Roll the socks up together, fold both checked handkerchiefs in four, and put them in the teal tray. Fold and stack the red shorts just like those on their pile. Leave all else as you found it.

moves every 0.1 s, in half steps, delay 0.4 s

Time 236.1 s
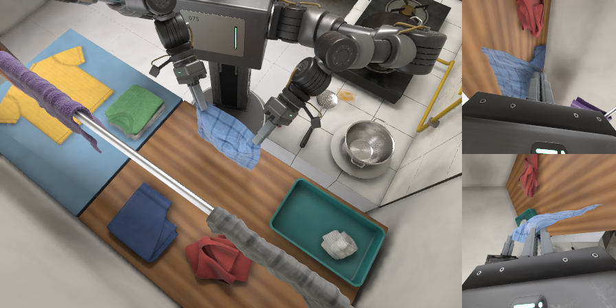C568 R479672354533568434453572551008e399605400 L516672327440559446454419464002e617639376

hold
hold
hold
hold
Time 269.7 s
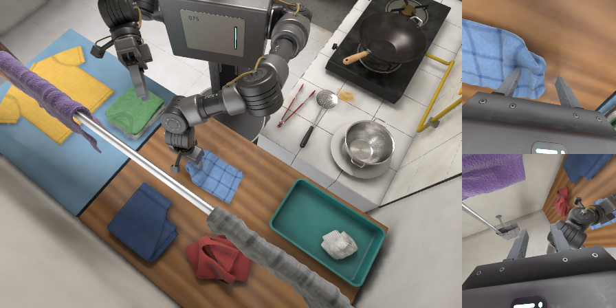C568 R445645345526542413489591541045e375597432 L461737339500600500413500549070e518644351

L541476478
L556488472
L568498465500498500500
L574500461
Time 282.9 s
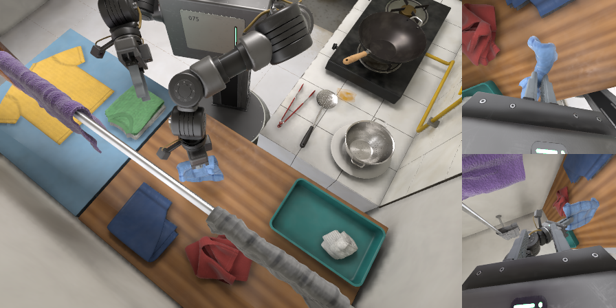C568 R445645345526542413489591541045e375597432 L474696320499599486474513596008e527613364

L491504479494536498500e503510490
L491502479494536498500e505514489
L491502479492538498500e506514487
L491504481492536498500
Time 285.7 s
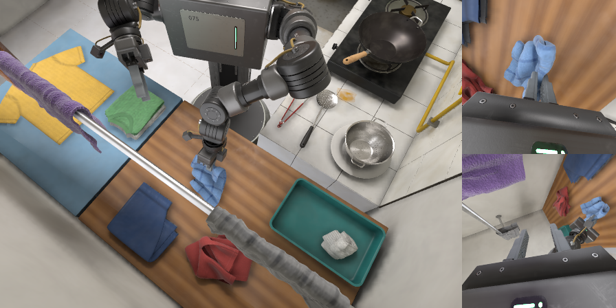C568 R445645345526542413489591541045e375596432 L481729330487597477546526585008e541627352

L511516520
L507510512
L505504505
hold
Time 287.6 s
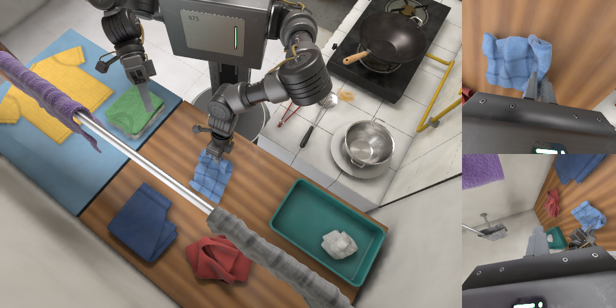C568 R446659342529551419478586546000e373601424 L486737340487597477546526585008e542631350

R507610477518480518500
R511604476518480518500
R511600476518480518500e527544441
R515588475519480520500
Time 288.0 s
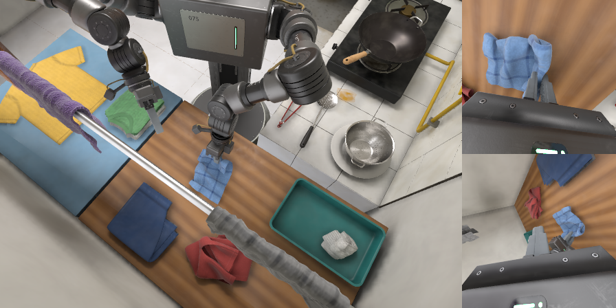C568 R448683337532565431460575552000e374612408 L486737340487597477546526585008e542630350

R520578474519480520500
R525566472519480520500
R527558470519480520500
R527552470519478520500
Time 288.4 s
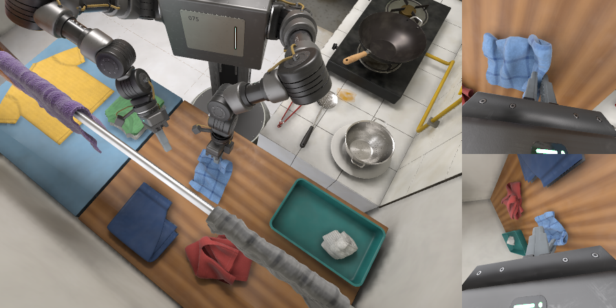C568 R450703332532577445444562555000e379621396 L486737340488597477546526585008e542630350

R529550471521478521500
R529548471519478520500
R529546471519478520500
R525546472518480518500
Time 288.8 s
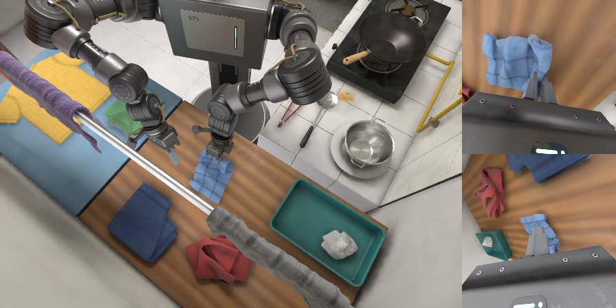C568 R456715327528588460429546553000e391627386 L486737340488597477546526585008e542630350

R522546475516482517500
R518544480513488514500
R515540485508490509500
R509538492505494505500
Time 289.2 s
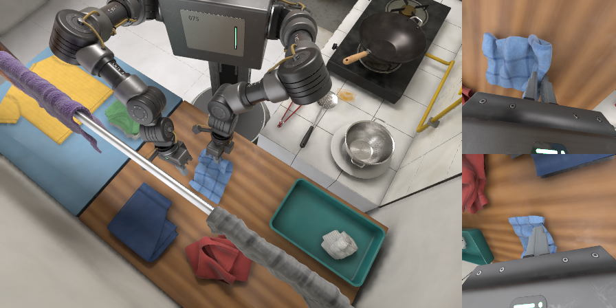C568 R461725321520595477416529546000e407632379 L486737340488597477546526585008e542630350

R504536495e510534488
R502534499
R501530498
R500524500
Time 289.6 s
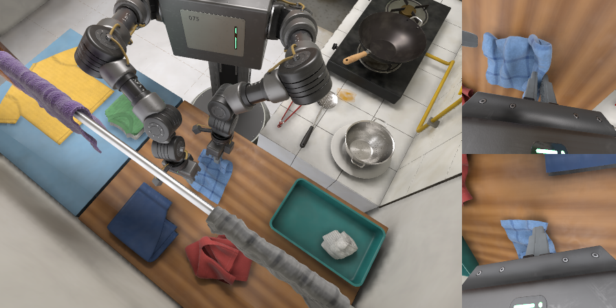C568 R464733317515598485411520541000e417638374 L486737340487597477546526585008e542630350

R500518500
R502510501
R502506501
R500502500
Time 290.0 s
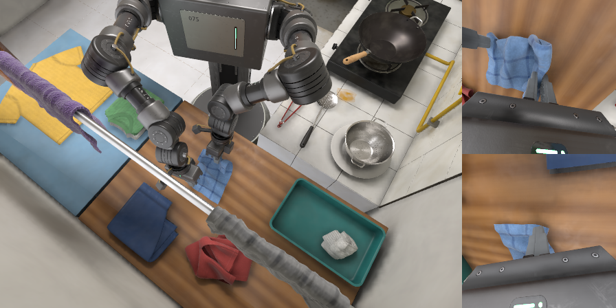C568 R464739317515598485411520541000e418644373 L486737340487597477546526585008e542630350

hold
hold
hold
R500500500
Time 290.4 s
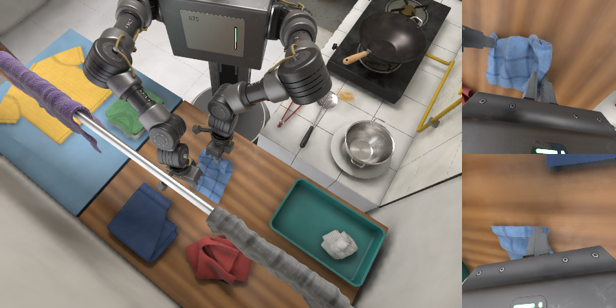C568 R464741317515598485411520541000e418645372 L486737340487597477546526585008e542630350

R500502500
R500504500
hold
R502504501
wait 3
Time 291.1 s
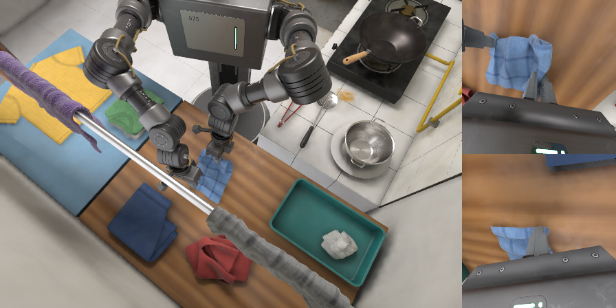C568 R464741317515598485411520541000e418645372 L486737340488597477546526585008e542630350

hold
hold
R501502498
hold
hold
hold
R500502500
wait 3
R499502498
R496502493
R493502488
R492502485
R490502485
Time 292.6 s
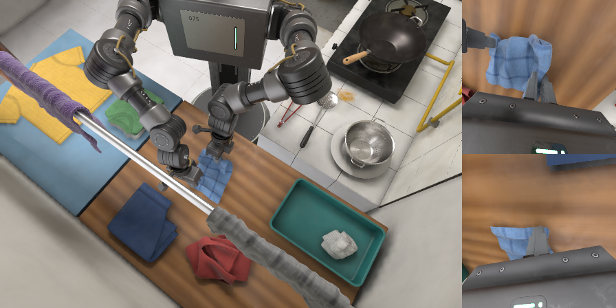C568 R464741317515598485411520541000e418645372 L486737340487597477546526585008e542630350

R490502485
R488502482
R490502483
R490502483
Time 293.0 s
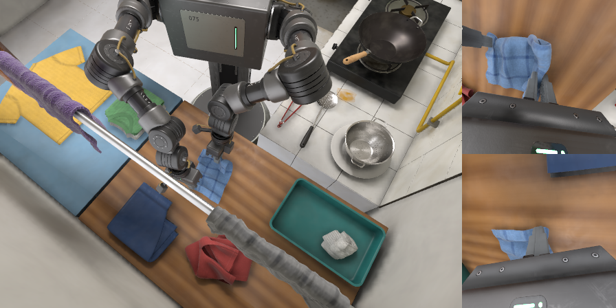C568 R463741315515598485411520541000e419646372 L486737340487597477546526585008e542630350

R492502483
R490502483500502500500
R492500485
R494502490
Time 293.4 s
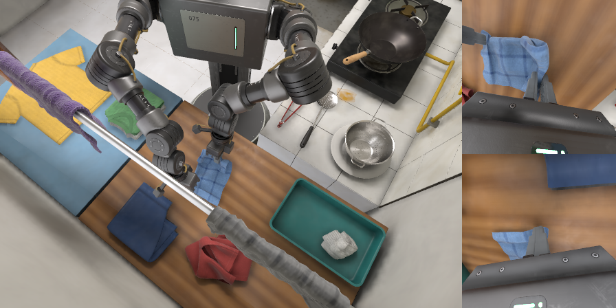C568 R461741312515598485411520541000e419648372 L486737340487597477546526585008e542630350

R497502495
hold
hold
L500500500500500500540
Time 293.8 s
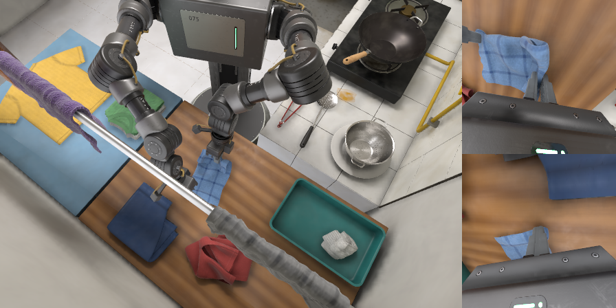C568 R460741309515598485411520542000e420649371 L486737340487597477546526585008e542630350

L501500502500500500540
L502498507500500500540
L504498509500500500535
L506496510
L507496512
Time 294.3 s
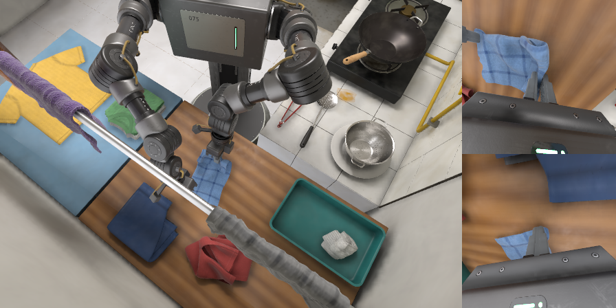C568 R460741308515598485411520542000e420649371 L486737340487597477546526585008e542630350

L508494517
L509494519
L509490521
L510488524
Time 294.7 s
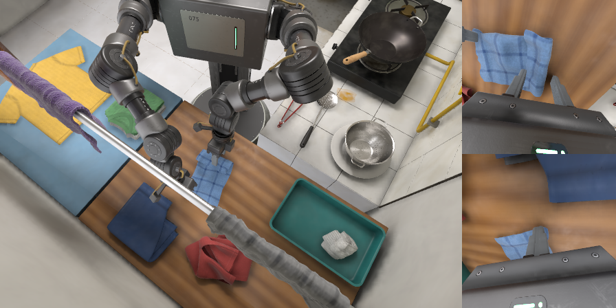C568 R460741308515598485411520542000e420649371 L487736342487597477546526585050e542629351

L510484524502500499500
L510484524505496497500
L511480526507492496500
L511478526510488494500
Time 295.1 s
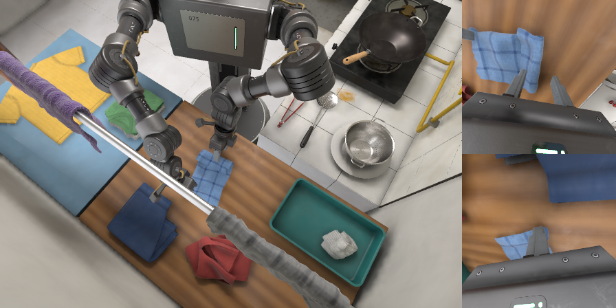C568 R460741308515598485411520542000e420649371 L489735346487597477546526585050e543627352

L512476524512486493500
L510476522514488494500
L506482514509490496500
L504492509505494497500
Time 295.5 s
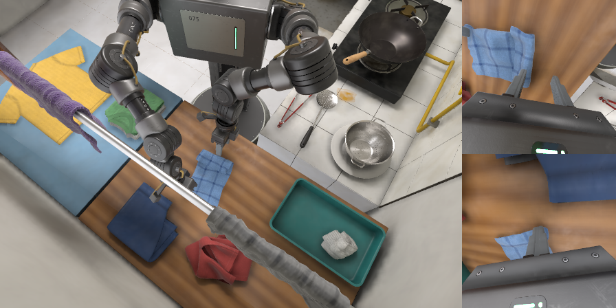C568 R460741308515598485411520542000e420649371 L491731351491598481543521588050e544624354

L501498504502498499500
hold
hold
hold
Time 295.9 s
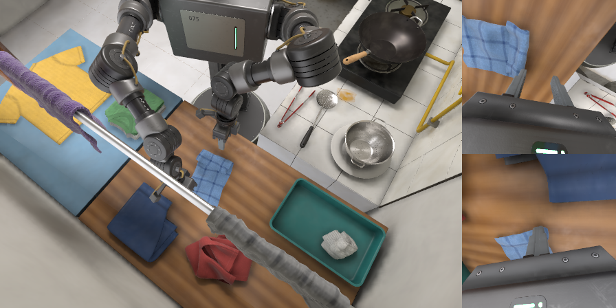C568 R460741308515598485411520542000e420649371 L493727354494599487537515592050e545621355

L499500498500502500505
L497500495498504499500
L496502493499512498500
L493502488497522495500e485496502
L488504482495532495500e481496503
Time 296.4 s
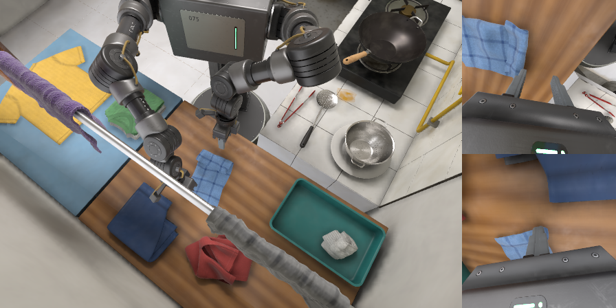C568 R460741308515598485411520542000e420649371 L493727355495599487537514592050e545621355

L486504477493538494500
L486504477494540492500
L486504475494540492500
L486504477494540492500
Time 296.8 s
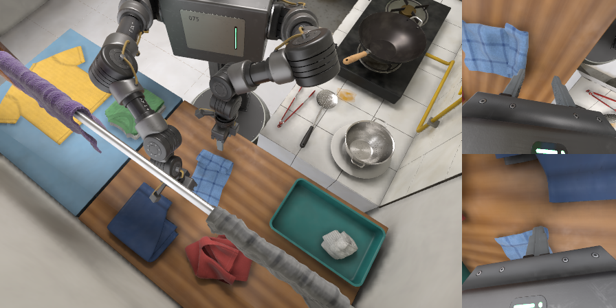C568 R460741308515598485411520542000e420649371 L492727353496599486547514587055e543620356

L486506477494542492500
L484504477494542492500
L484504475493542494500
L484504475491540493500
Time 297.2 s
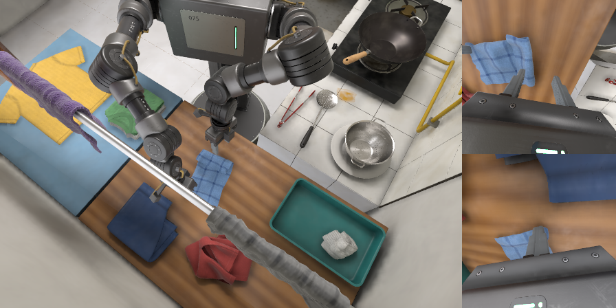C568 R460741308515598485411520542000e420649371 L489728348496599483569514571055e539621356

L486504477492540491500
L486504477494540492500e482498505
L484504477494540492500
L484504475493540494500
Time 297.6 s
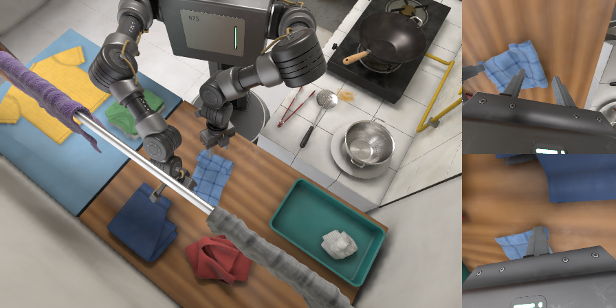C568 R460741308515598485411520542000e420649371 L486729344496598481585513551055e537622356

L486504477493540494500
L486506477494540492500
L484506477494538492500
L482510474493532494500
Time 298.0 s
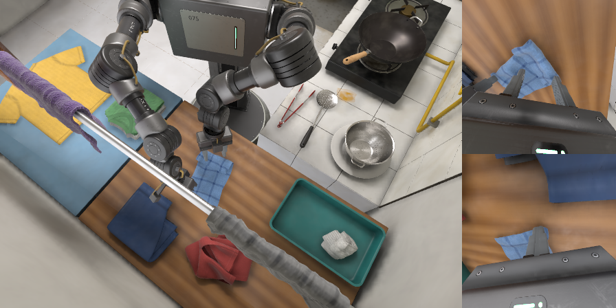C568 R460741308515598485411520542000e420649371 L483730340496597477596510526055e534622356

L483514472495524496500
L485520473499516498500
L486524475
L491526481500502500500
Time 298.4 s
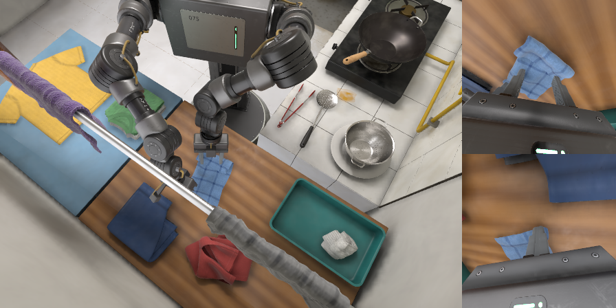C568 R459741308515598485411520542000e420649371 L480731335494596474600505496055e531623356

L495526488
L499524496
L500518500
L499512502
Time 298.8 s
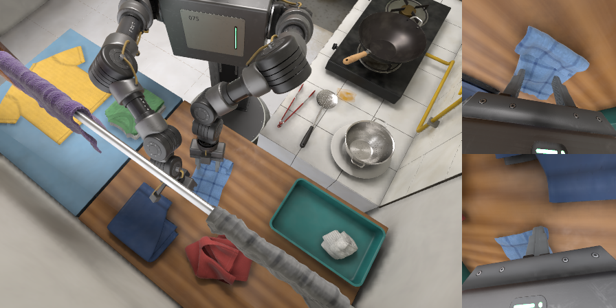C568 R460741308515598485411520542000e420649371 L477735330493596474599504486055e529627355

L499506502
L500502500
hold
hold
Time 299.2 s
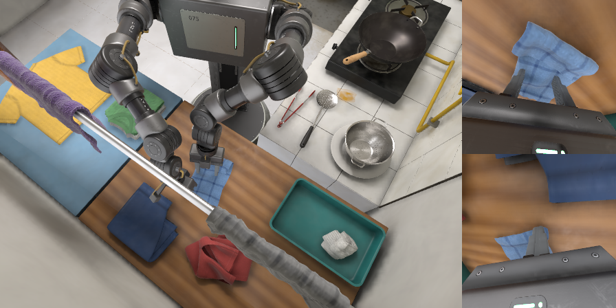C568 R460741308515598485411520542000e420649371 L477739329493596474599504486055e527631353

L501500502
L502500507504500499500
L506500514511500497500
L510502524518500495500
L512502530523500494500
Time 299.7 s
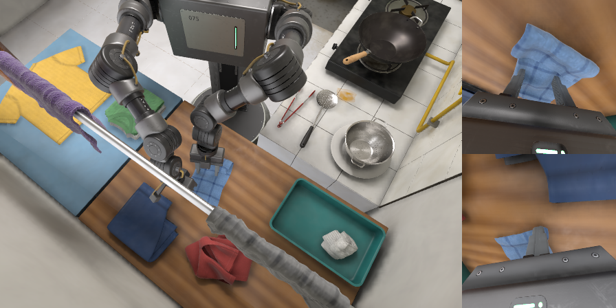C568 R460741308515598485411520542000e420649371 L477740329493596474599504486055e527631353

L515502535525500493500
L516502538523500494500
L515502535518500495500
L513502535
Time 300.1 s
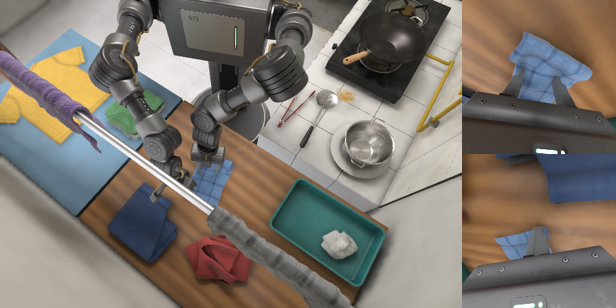C568 R460741308515598485411520542000e420649371 L478740332495598482599503486055e528631352

L514502533
L514500533
L512500530e505488505
L512500530
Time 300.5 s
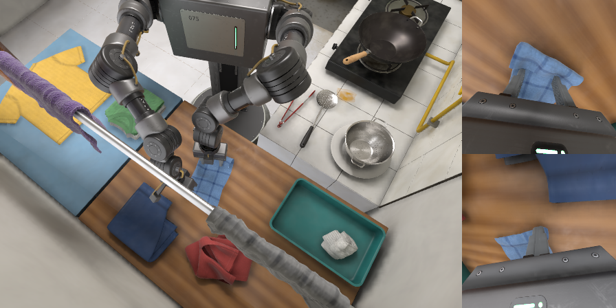C568 R460741308515598485411520542000e420649371 L481741340499600496599501487055e530631352

L514500533
L514500533
L514502531
L512502530
